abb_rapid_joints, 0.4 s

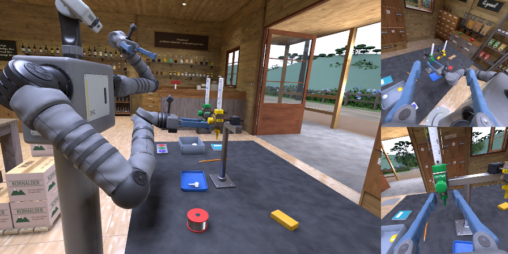R joints 48 12 -78 127 6 -111 -79, 512 78 228, 97 23 -7, 23 -97 3, 44. L joints 77 67 26 143 -91 119 17, 210 236 518, 70 -63 -33, -63 -77 12, 124. Camera 473 -747 400, -2 97 -22, 100 3 4
T_ROB_R: MoveAbsJ [48.0,12.1,-78.1,127.0,6.0,-111.4,-79.1], vmax, fine, tool0;
T_ROB_R: g_MoveTo 44.0;
T_ROB_L: MoveAbsJ [77.5,66.7,26.0,143.5,-91.5,119.0,16.6], vmax, fine, tool0;
T_ROB_L: g_MoveTo 124.0;

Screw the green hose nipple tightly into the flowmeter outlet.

T_ROB_R: MoveAbsJ [44.8,7.0,-79.2,122.0,-1.9,-117.4,-75.3], vmax, fine, tool0;
T_ROB_L: MoveAbsJ [77.4,66.7,26.1,143.5,-91.5,119.0,16.5], vmax, fine, tool0;
